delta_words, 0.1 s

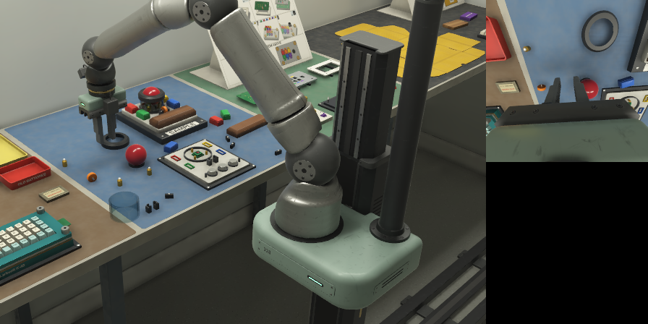R -323 802 1497, 0 100 0, 71 0 71, 25. Base. Camera 883, 2 50 87, 100 -3 0

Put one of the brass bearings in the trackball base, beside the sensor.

R left 52 down 5 near 9 tipaway 0 B500500500
